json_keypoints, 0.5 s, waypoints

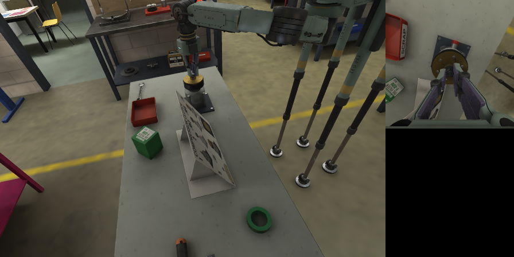R 736 -146 189, 0 0 -100, -99 -11 0, 15. Base. Camera 984 651 638, -18 -70 -69, -93 35 -11
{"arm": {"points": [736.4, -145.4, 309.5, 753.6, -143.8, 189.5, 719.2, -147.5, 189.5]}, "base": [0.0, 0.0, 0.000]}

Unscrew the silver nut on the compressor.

{"arm": {"points": [736.4, -145.6, 310.4, 741.8, -131.7, 190.4, 731.2, -159.6, 190.4]}}
